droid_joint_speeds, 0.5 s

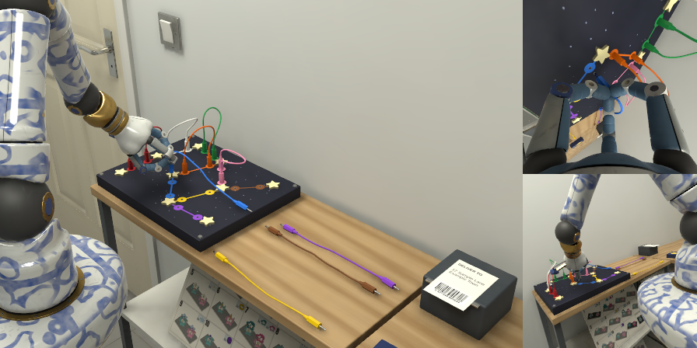R joints -42 27 2 123 -76 42 134, 488 188 85, 61 -30 -73, 66 -32 68, 1, tips 0 -8 130, 9 2 133, -8 2 133. Torso joints 544. Base. Camera -247 -901 788, 59 64 -50, 72 -69 -2

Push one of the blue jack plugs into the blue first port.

[-0.04, 0.07, -0.03, 0.02, -0.11, 0.01, 0.15, 1.00, 0.000, 0.000, 0.000, 0.000, 0.000, 0.000, 0.000, 0.000, 0.000, 0.000, 0.000, 0.000, 0.000]
